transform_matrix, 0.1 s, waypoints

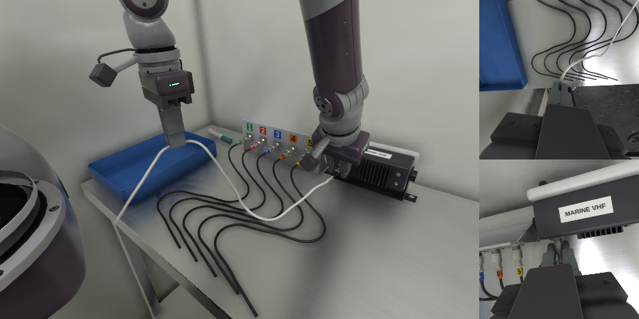R 602 -267 58, 46 3 -89, -8 -99 -8, 17. L 351 -35 182, 1 0 -100, -32 -95 0, 4. Base. Camera 91 -386 373, 68 54 -50, 59 -81 -6
right matrix: 0.882 -0.079 0.464 0.602 -0.105 -0.994 0.030 -0.267 0.459 -0.075 -0.885 0.058; gripper: 0.017
left matrix: 0.948 -0.317 0.006 0.351 -0.317 -0.948 -0.002 -0.035 0.006 0.000 -1.000 0.182; gripper: 0.004
base: 0.000 0.000 0.000

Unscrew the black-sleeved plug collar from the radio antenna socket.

right matrix: 0.905 -0.070 0.419 0.600 0.126 -0.898 -0.421 -0.264 0.406 0.434 -0.804 0.058; gripper: 0.000
left matrix: 0.952 -0.307 0.004 0.352 -0.307 -0.952 -0.003 -0.036 0.005 0.001 -1.000 0.183; gripper: 0.000
